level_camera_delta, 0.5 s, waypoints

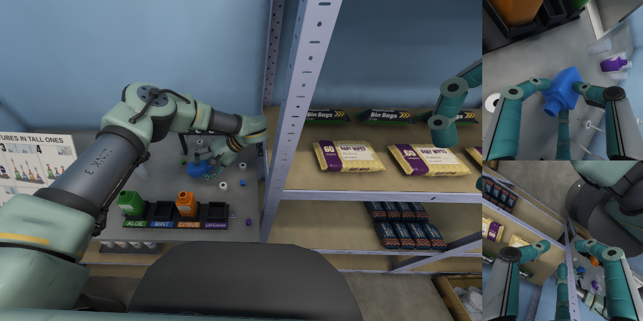R 226 129 117, 0 100 0, -100 0 -5, 45, tips 0 -31 147, 26 15 146, -26 15 146. L -134 522 419, -72 70 -3, -70 -72 -2, 42, tips 0 26 145, 27 -13 146, -27 -13 146. Base. Camera 1444, 0 76 65, 100 0 0

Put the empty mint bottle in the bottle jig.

R500500500500500500501i500500500m500500500 L498492498495503497485t500497499i482502494m519503494 B500500500
